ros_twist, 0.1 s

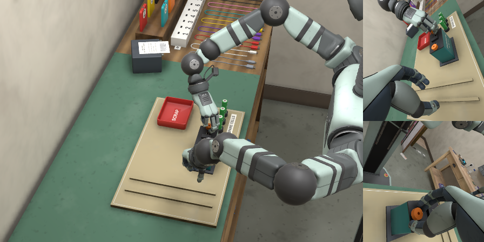R 481 -47 966, 0 -1 -100, -66 76 0, 28, tips 12 19 105, 20 60 106, 6 59 105, -8 34 55. L 470 198 1000, 0 0 -100, -57 82 0, 34, tips 13 -16 104, 20 -62 105, 5 -62 105, -8 -34 55. Base. Camera 265 1357 2236, 16 -73 -66, -97 -23 2

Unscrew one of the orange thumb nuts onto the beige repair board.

right_twist: {linear: {x: -0.002, y: -0.004, z: 0.001}, angular: {x: -0.02, y: -0.04, z: -1.97}}
right_gripper: {position: 0.028}
right_thumb: {thumb_x: 0.000, thumb_y: 0.000, thumb_z: 0.000}
right_index: {index_x: 0.000, index_y: 0.000, index_z: 0.000}
right_middle: {middle_x: 0.000, middle_y: 0.000, middle_z: 0.000}
right_ring: {ring_x: 0.000, ring_y: 0.000, ring_z: 0.000}
left_twist: {linear: {x: 0.000, y: 0.000, z: 0.000}, angular: {x: 0.00, y: 0.00, z: 0.00}}
left_gripper: {position: 0.033}
left_thumb: {thumb_x: 0.000, thumb_y: 0.000, thumb_z: 0.000}
left_index: {index_x: 0.000, index_y: 0.000, index_z: 0.000}
left_middle: {middle_x: 0.000, middle_y: 0.000, middle_z: 0.000}
left_ring: {ring_x: 0.000, ring_y: 0.000, ring_z: 0.000}
cmd_vel: {linear: {x: 0.000, y: 0.000}, angular: {z: 0.00}}
